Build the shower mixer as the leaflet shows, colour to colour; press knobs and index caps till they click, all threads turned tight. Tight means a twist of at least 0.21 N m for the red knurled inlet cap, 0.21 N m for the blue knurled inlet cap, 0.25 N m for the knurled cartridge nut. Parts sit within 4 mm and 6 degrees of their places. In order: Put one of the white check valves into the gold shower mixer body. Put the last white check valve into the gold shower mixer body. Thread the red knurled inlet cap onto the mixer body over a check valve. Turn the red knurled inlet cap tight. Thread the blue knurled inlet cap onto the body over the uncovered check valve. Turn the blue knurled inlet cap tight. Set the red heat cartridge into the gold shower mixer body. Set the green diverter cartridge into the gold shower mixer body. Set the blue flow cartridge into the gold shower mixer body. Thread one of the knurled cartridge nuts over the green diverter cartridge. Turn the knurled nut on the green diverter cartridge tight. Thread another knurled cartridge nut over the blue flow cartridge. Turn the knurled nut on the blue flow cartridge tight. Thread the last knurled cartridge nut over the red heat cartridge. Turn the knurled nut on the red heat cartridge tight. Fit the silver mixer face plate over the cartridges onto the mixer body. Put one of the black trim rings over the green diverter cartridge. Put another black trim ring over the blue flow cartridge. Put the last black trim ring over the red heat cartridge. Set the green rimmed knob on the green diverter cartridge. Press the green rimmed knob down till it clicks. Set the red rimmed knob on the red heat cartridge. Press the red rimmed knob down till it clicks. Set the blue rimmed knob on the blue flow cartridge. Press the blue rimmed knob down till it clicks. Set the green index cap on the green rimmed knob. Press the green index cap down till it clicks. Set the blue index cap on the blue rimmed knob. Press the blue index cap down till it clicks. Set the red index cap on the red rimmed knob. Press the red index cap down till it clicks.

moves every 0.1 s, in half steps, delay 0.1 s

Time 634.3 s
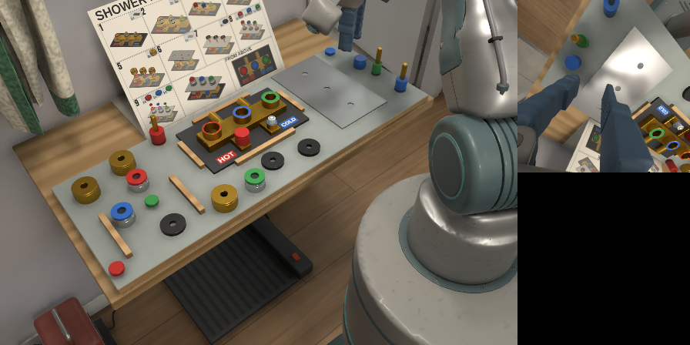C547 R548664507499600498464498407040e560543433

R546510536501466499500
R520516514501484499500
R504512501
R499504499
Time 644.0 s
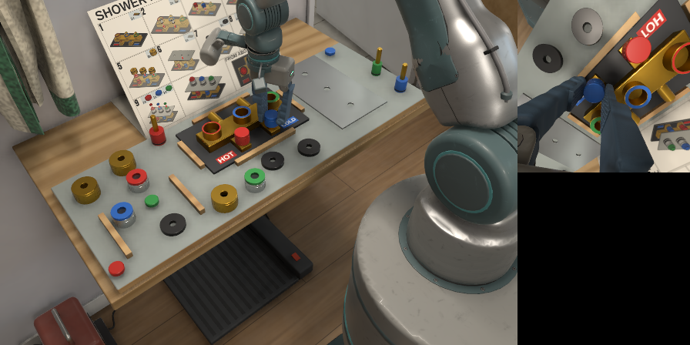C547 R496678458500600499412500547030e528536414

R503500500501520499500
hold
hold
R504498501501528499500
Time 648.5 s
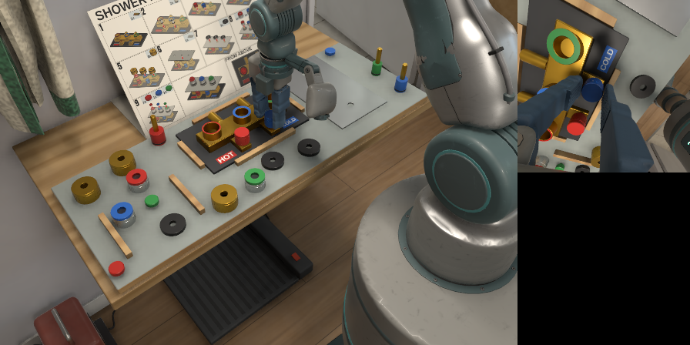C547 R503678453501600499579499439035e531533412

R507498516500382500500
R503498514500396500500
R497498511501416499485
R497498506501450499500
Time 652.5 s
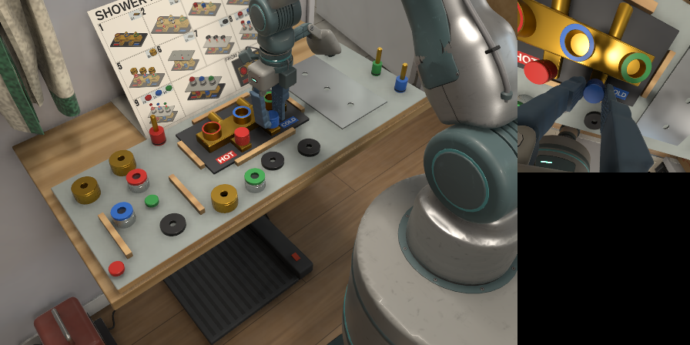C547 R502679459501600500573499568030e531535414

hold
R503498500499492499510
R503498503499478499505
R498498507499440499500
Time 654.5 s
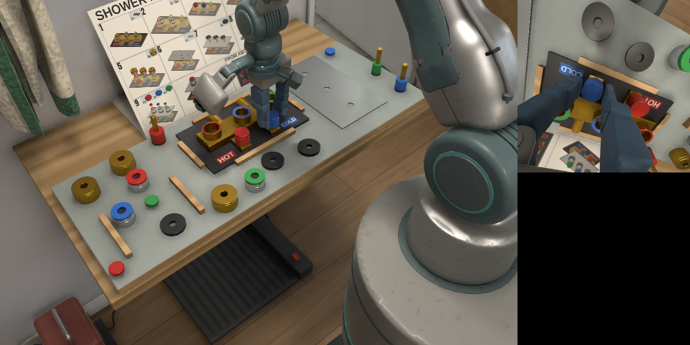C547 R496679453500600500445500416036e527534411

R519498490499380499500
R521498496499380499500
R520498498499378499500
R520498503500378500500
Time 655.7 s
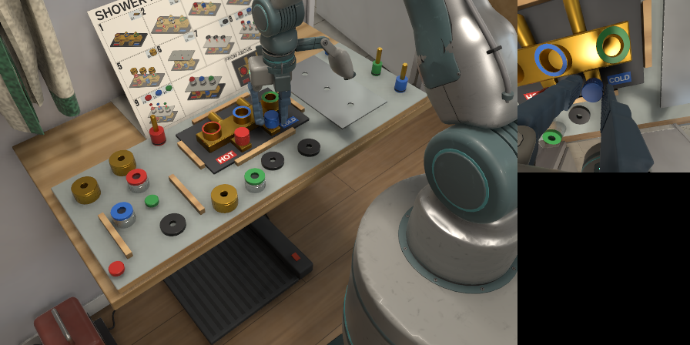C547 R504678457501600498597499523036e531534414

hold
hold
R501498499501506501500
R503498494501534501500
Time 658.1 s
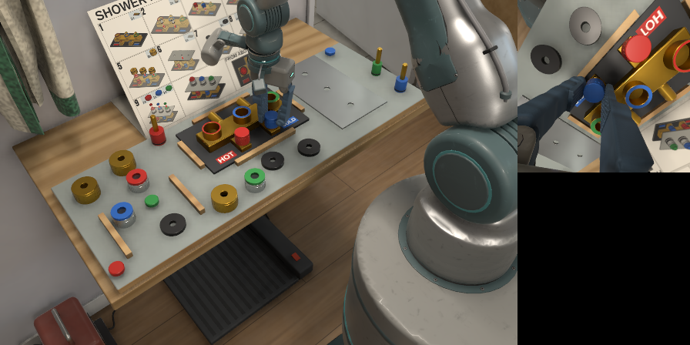C547 R496679458500600499414500551031e528536414

R515498507500626497500
R517498503500626497500
R517498500500626497500
R517498495499626499500
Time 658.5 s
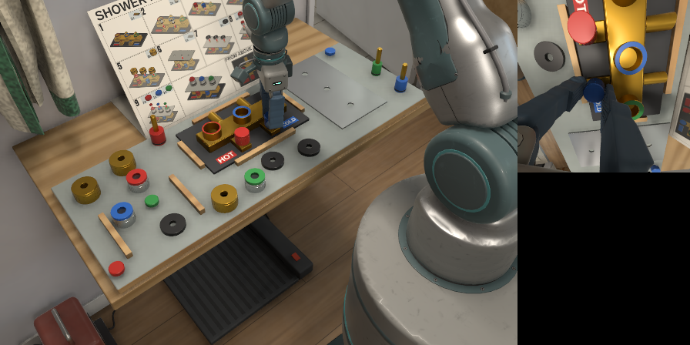C547 R499679460500600500486500599031e529536415

R516498493499622499500
R513498490499608499500
R510498490499588499500
R506498494499552499500
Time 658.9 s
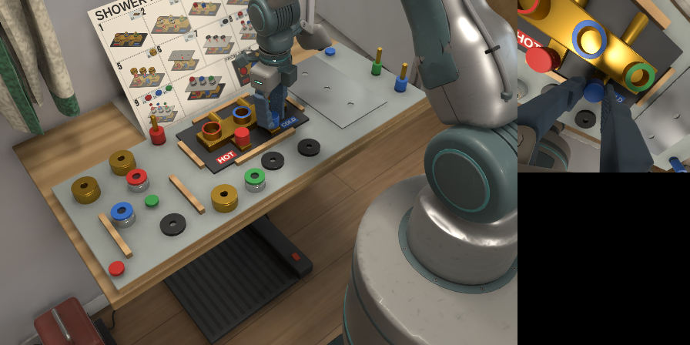C547 R502679459501600500562499578031e530535415

hold
R501498499
hold
R501498499500500500510
R501498501500494500505
R501498504499480501500
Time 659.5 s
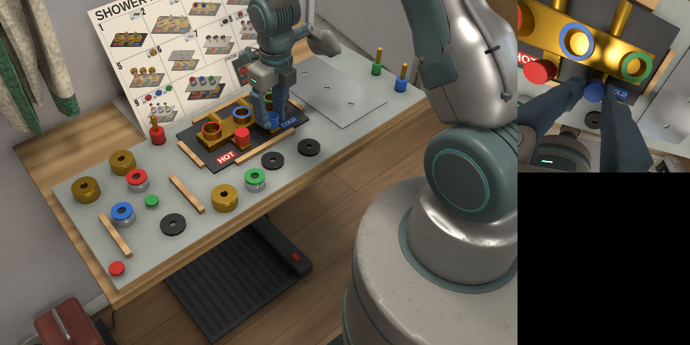C547 R502679459501600500573499568031e530535415

R497498506499442501500
R490498507500404500500
R484498504500382500500
R483498503500378500500
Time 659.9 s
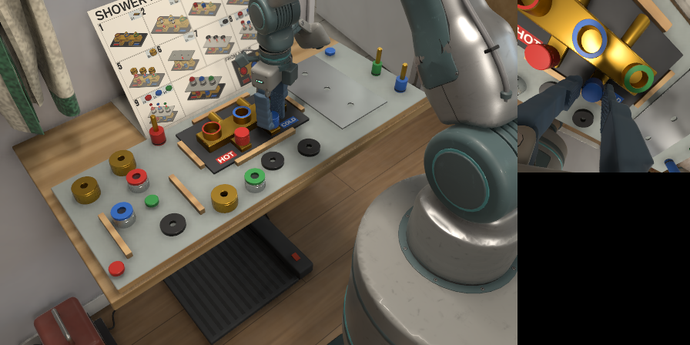C547 R501679460501600499543500590036e530536415

R483498500500378500500
R483498497500378500500
R483498491499380501500
R485496487499380501500
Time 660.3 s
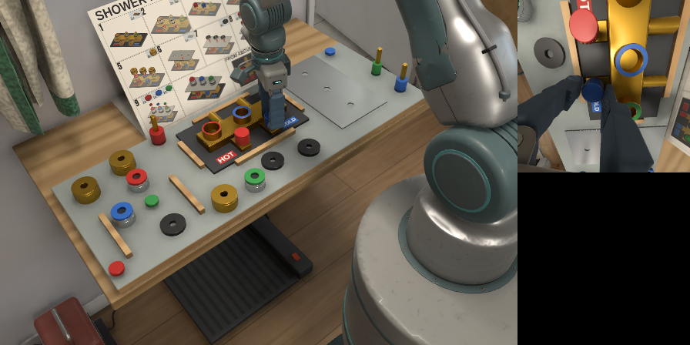C547 R498679460502600500459501591036e528537415

R488496484500380503500
R492496483500378503500
R496498482499378501500
R499498482500380500500
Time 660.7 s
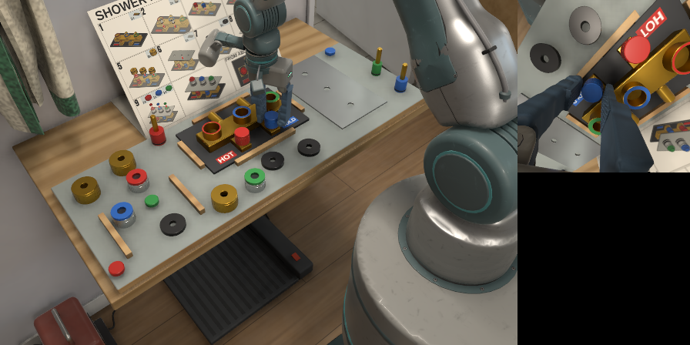C547 R495679458501600500404501529036e527536414

R503498480500380500500
R506498480499380501500
R510498482497378500500
R514498486500378500500
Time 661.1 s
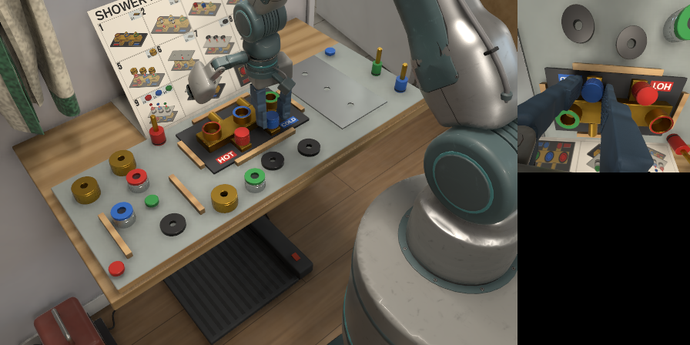C547 R495679454500600499415500447036e527535412

R517498489500378500500
R519498490499380499500
R518498496499380499500
R518498499499380499500
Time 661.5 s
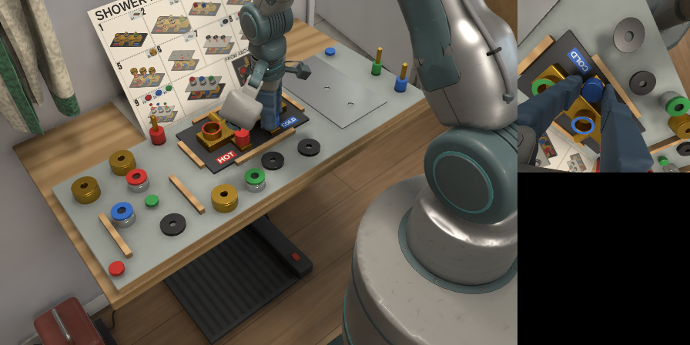C547 R498679452501600499485499401036e528534411

R520498503499380501500
R518498507500378500500
R517496512500378500500
R512496513500378500500
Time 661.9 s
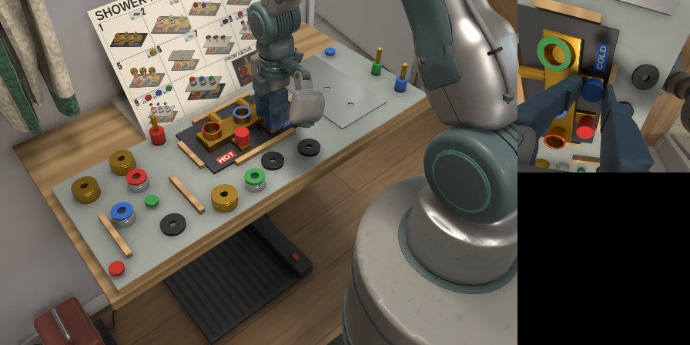C547 R502679453501600499573499431036e530533413

R508498514500380500500
R505498514501382499500
R501498513501396499500
R498498510500416500485
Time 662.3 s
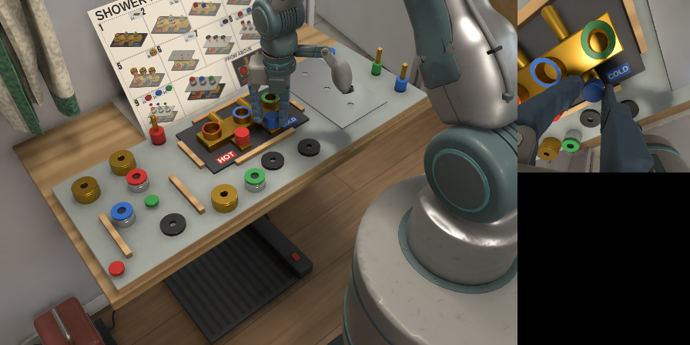C547 R504679456501600499600499508036e531534414

R498498507500450500500
hold
hold
R503498497500506500500
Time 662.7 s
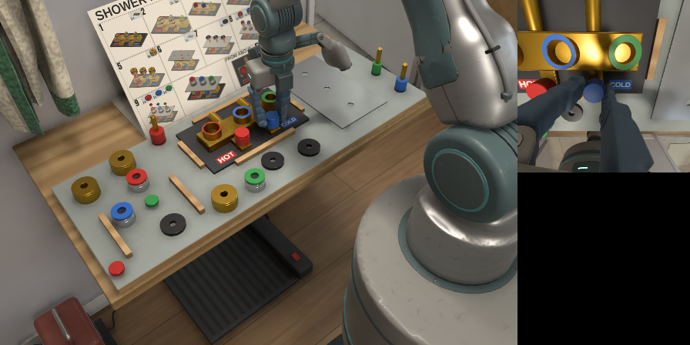C547 R503679457501600499593499538031e531535415

R502498493500534500500
R502498487500566500500
R499498484501596501500
R497498483500614500500
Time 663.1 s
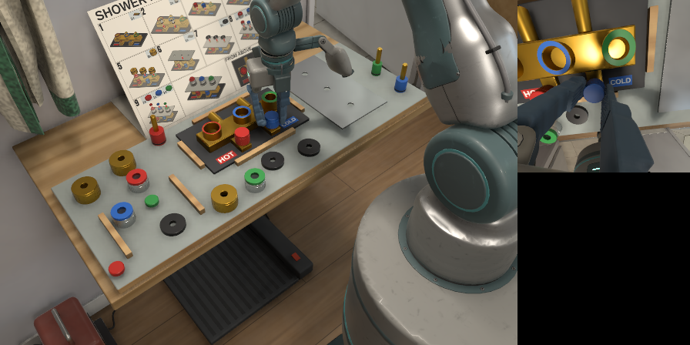C547 R503679457501600499599499516030e531534414

R495498483500624500500
R490498484500626500500
R488498487500626500500
R485498490500626500500
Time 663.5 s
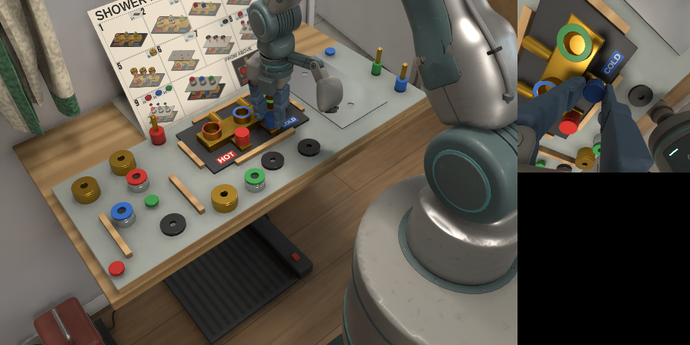C547 R502679454501600499578498437030e530534413

R485498493501624501500
R483498497501624501500
R483498500501626501500
R484498504501626501500
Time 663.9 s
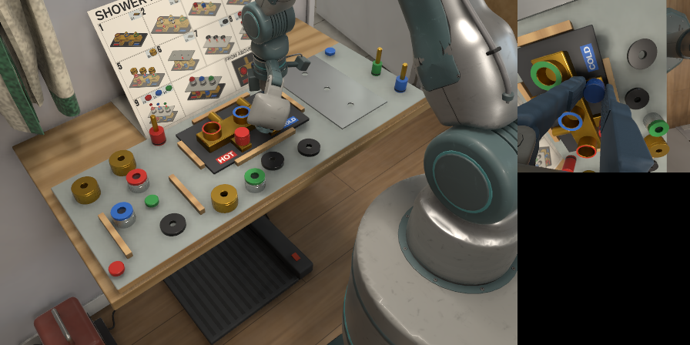C547 R499679452502600498500498400030e528534412

R486498508503626500500
R488498511503624500500
R491498514503624500500
R495498515504626499500
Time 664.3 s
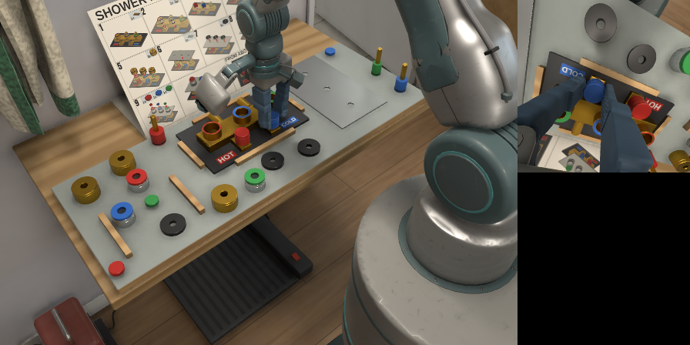C547 R496679454501600498422499437031e527535413

R498498516504626499500
R503498514503626497500
R507498513503624497500
R510498513503626497500
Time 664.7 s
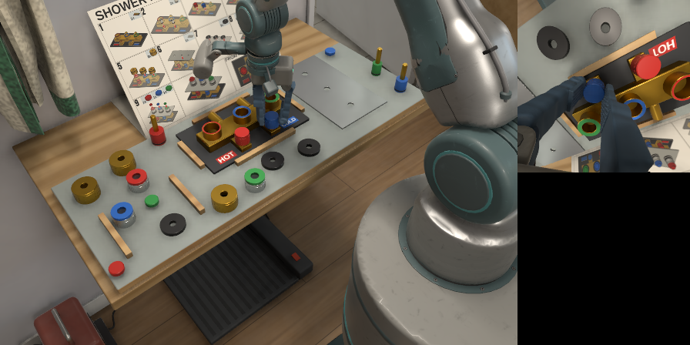C547 R496679457500600499402500521031e527536414

R513498510500628497500
R515498507500630497500
R520498503500630497500
R518496499501628499500
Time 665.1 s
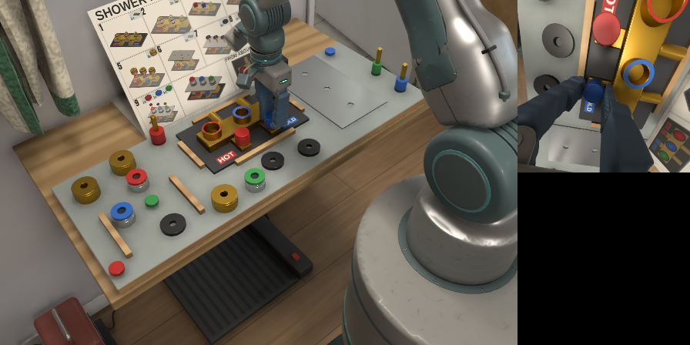C547 R498679460500600499453501588031e528537415

R520496495500630500500
R519496490500628500500
R516496490499612499500
R512496489499592499500
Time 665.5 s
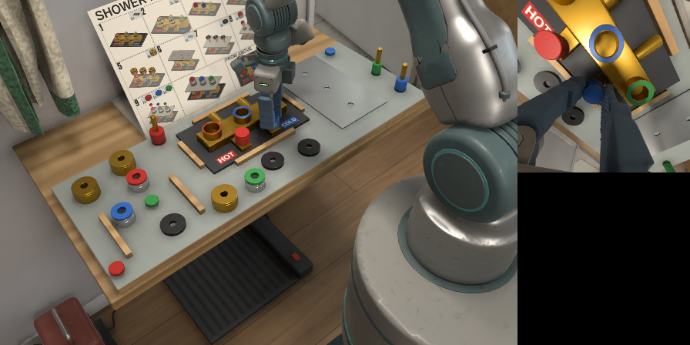C547 R501679460501600500538500593031e530536415

R506496492499556499500
hold
R501496499500506500500
hold
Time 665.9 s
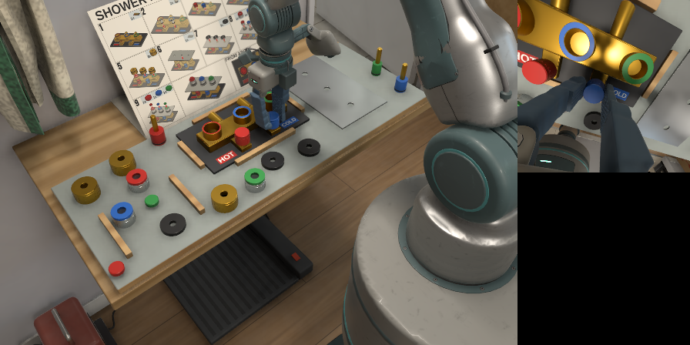C547 R502679459501600499572499569030e530535415

R501496499500504500510
R501496499500502500506
hold
hold
hold
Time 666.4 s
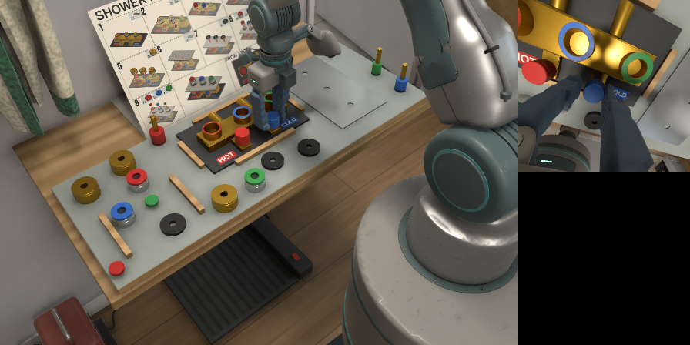C547 R502679459502600499573499569036e530535415

R501498499
R503498500
R504498501
hold
hold
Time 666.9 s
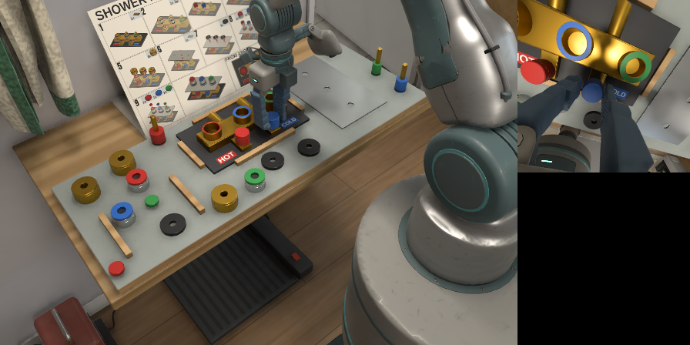C547 R503679459502600499573499568036e531535415

hold
R500482497
R500464497
R499450496500498500500
R494450494500490500483
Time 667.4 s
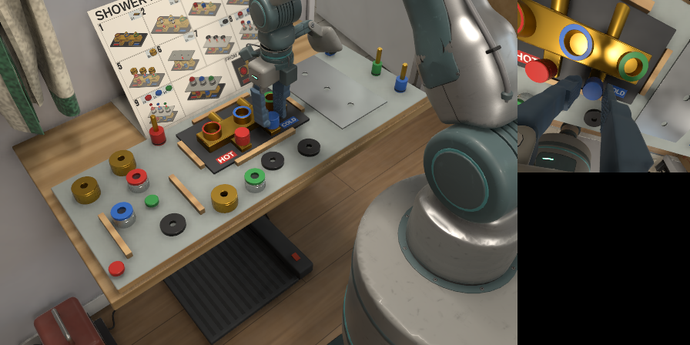C547 R503676459502600499573499568036e532533413

R472460485500458500500
R445472475500426500500
R421484470500402500500
R410486476500394500500
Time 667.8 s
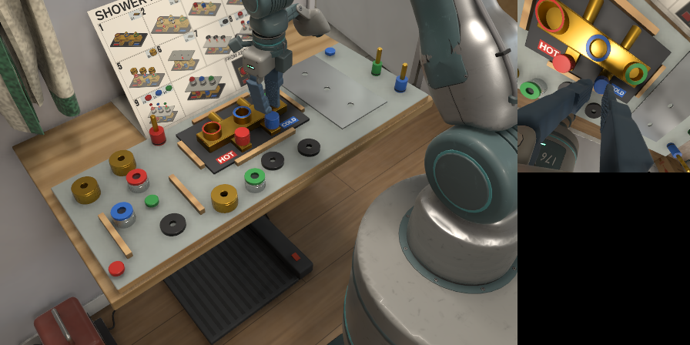C547 R497668456502600500552500585019e531530408

R403488480499390501500
R398486484499390501500
R396488487499390501500
R396488487499390501500
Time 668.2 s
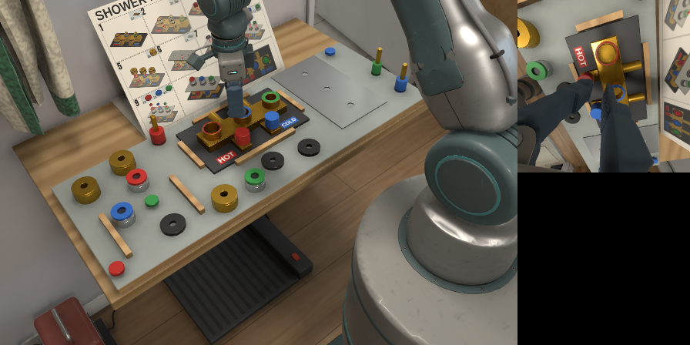C547 R478666452502600500478501598019e522532405

R396488487499390501500
R396486487500390503500
R393486492500390503500
R393488498499394501500
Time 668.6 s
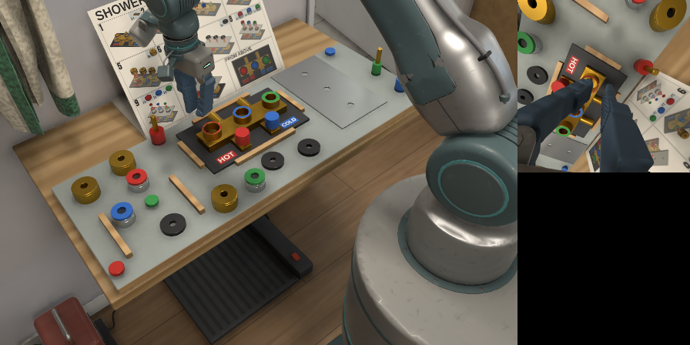C547 R456664450502600500416502554019e512538403

R402494505499406501500
R418502510499424501500
R450508509500454503500
R480514505500480503500
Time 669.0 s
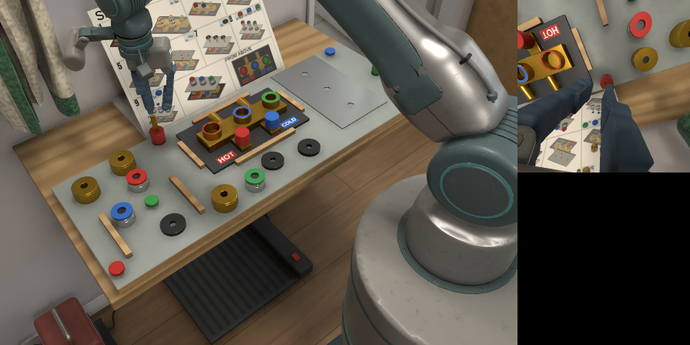C547 R436663450502600500401502490019e501549403

R500510500
hold
R503500500
hold
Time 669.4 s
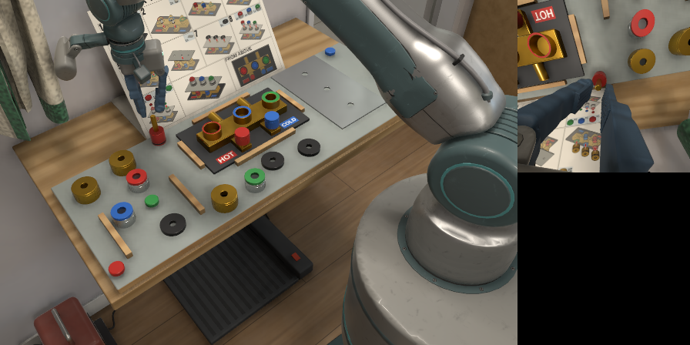C547 R433666450501600500402501481019e499551404

hold
hold
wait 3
R504496499
hold
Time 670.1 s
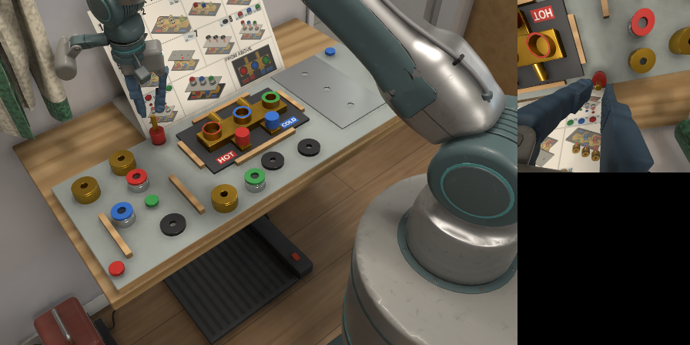C547 R433666451501600500402501481019e499552404

hold
R503496500
hold
R504504501
R504514504
R504530504
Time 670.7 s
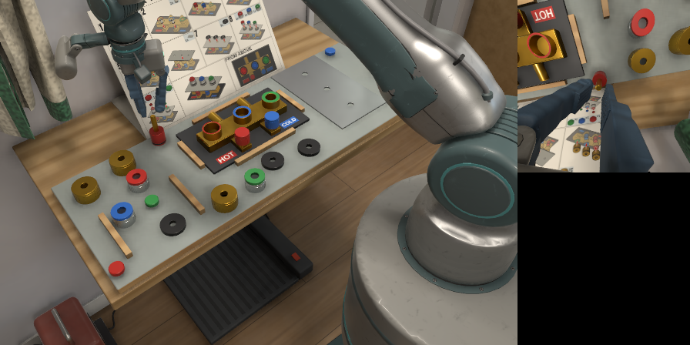C547 R433666451501600500402501481019e499551404

R503544503
R503546500
R501538499
R504522499
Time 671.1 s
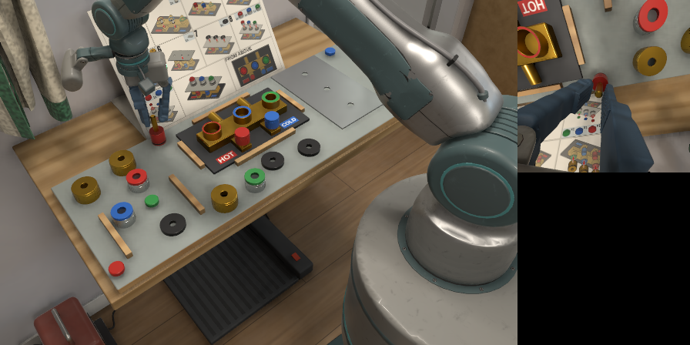C547 R433674451501600500402501481019e497556406

R507512499
R507504502
R506500500
hold
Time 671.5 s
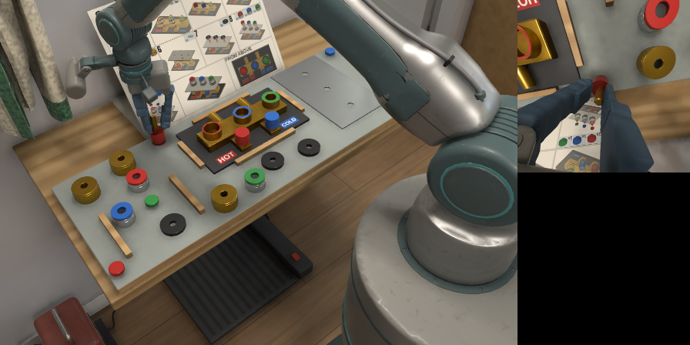C547 R434678452501600500402501481019e497558407

R501496499500500500481
hold
hold
hold
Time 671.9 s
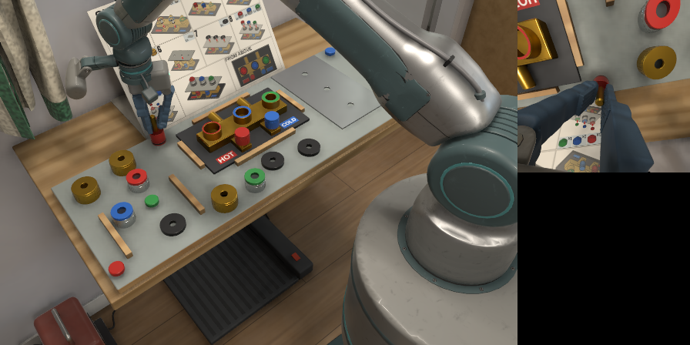C547 R434678451501600500402501481011e497558407

hold
hold
R507480499500498500500
R518464496499494501500
R548446492499480501500
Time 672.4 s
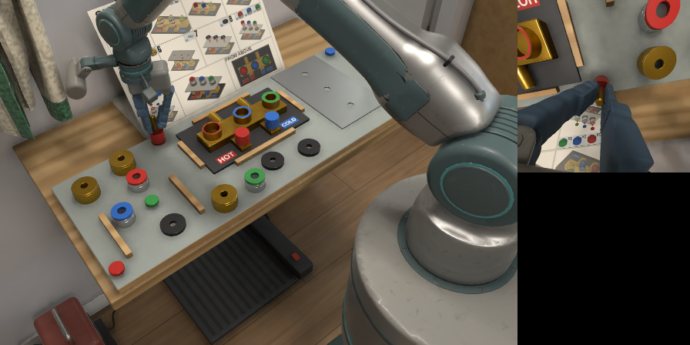C547 R434676451501600500402501480010e498555406

R581442489500466500500
R602438485500456500500
R608444482499454499500
R601454483499458499500
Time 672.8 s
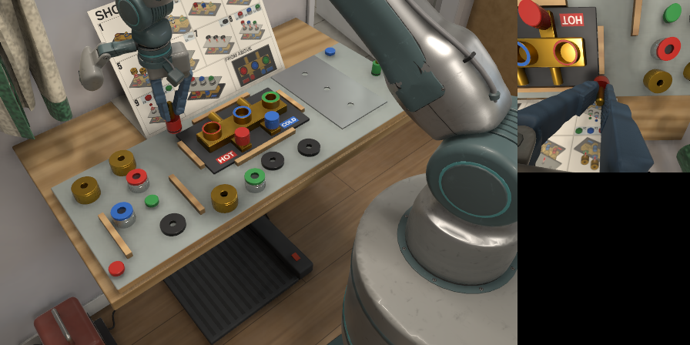C547 R448667450500600500408500461010e507543404

R588466487499464499500
R558486491499476499500
R530504496500488497500
R509512497500496497500
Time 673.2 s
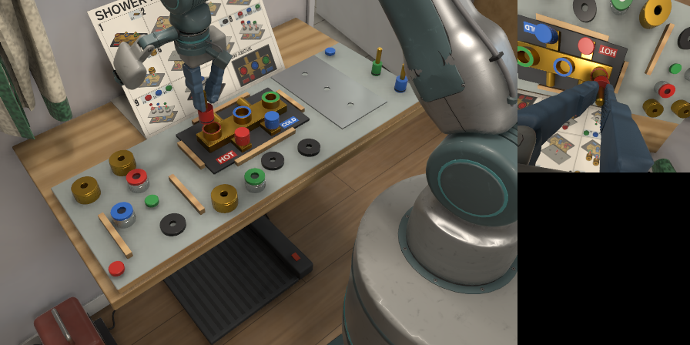C547 R465660447499600499421499439010e518532400

hold
R501500499
hold
hold
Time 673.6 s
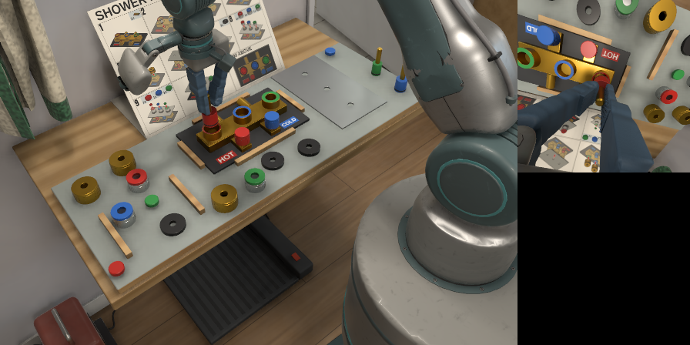C547 R466662447501600499422500438010e518533401

hold
R501508501
R501516504
R501520504
R501518501
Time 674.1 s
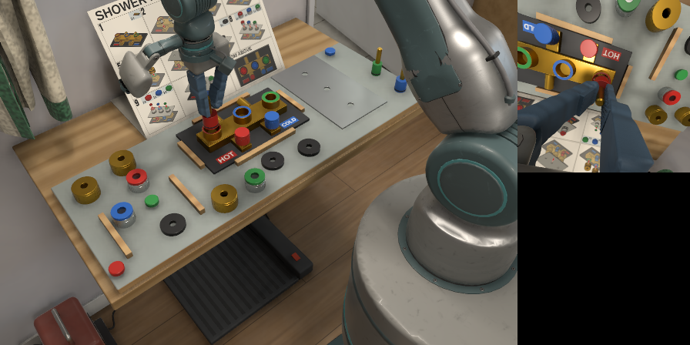C547 R465664448501600499422500438010e517534402

R503516497
R503516497
R503516500
R503516500
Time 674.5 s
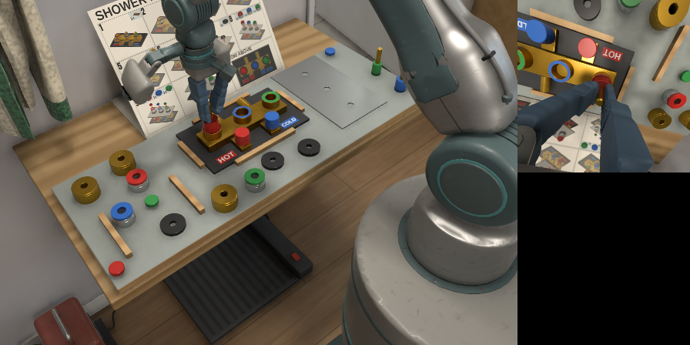C547 R466668447501600499422500438010e516536403

R501512499
R501508499
R501502499
hold
hold
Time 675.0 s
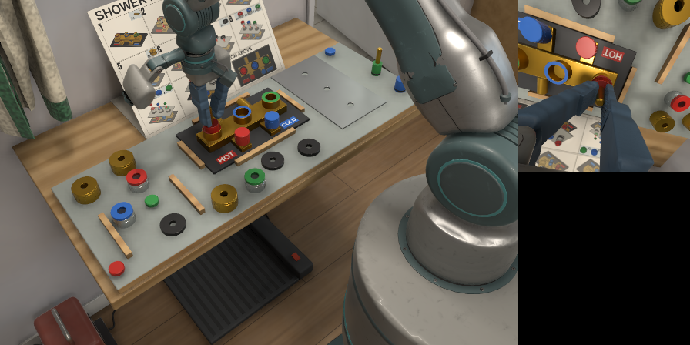C547 R466671448501600500422500438010e514537404

R503502500500500500510
R503502500500500500509
hold
hold
R501498499
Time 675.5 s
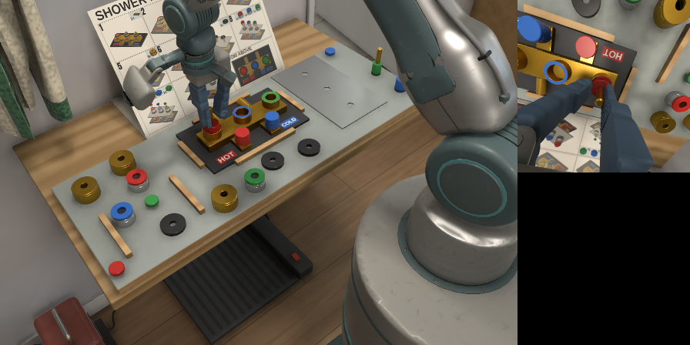C547 R465671448501600499422500438021e514538404

R500498497
hold
R500496497
hold
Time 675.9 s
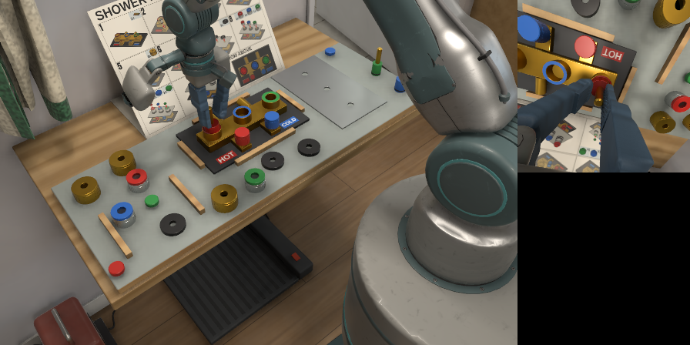C547 R465671447501600499422500438020e514538404

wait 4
R503480500
R503462500
R503436500
R507428502
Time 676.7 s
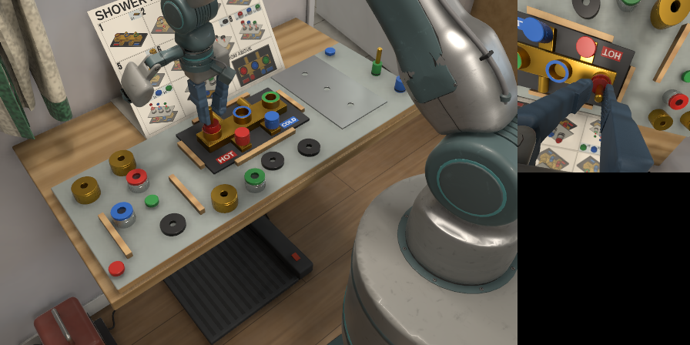C547 R465668447501600500422500438020e515536403

R531438518
R560464534
R587488550500498500500
R598498558
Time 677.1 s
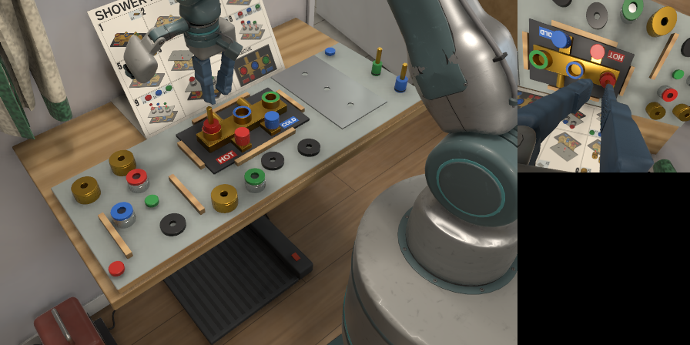C547 R471657451501600500422500438020e522530401

R604504561
R606504561
R606504561
R605504563501498499500
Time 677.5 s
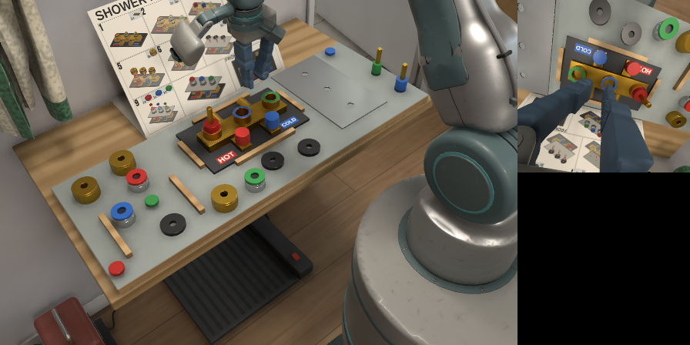C547 R491657463500600499422499437020e532529407

R604504561
R604504561
R605504560
R605504560500498497500
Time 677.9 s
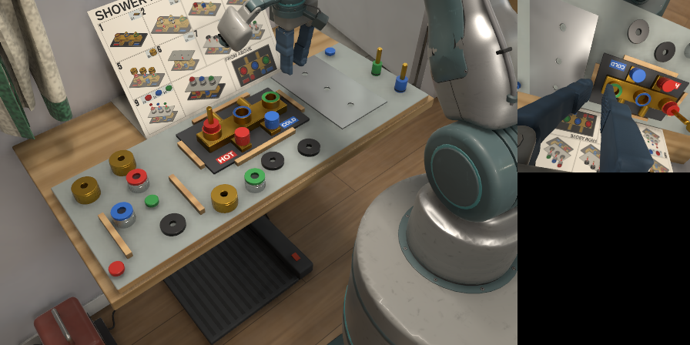C547 R511659476500600499423499436020e542529413

R602504560
R602506560
R602504560500500500500
R602504560
